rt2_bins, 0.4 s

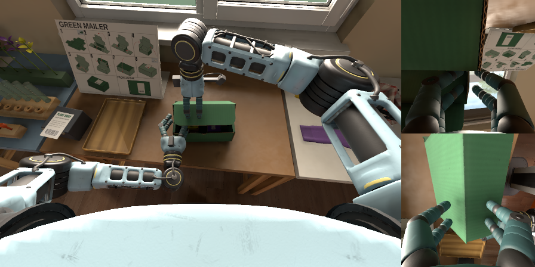R 457 24 971, -1 0 -100, -100 -1 1, 62, tips 19 -38 131, 19 40 131, -19 40 131, -19 -38 131. L 445 97 900, 100 3 0, -3 100 -2, 17, tips 18 18 131, 19 -15 131, -19 -16 131, -19 15 130. Base. Head 0 62. Camera 117 1 1412, 47 0 -88, 0 -100 0

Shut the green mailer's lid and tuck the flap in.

0 128 128 128 128 128 128 119 128 128 128 128 128 128 128 127 128 128 128 128 109 140 128 122 145 124 139 128 130 128 128 125 129 128 125 128 128 131 129 128 128 128 128 128
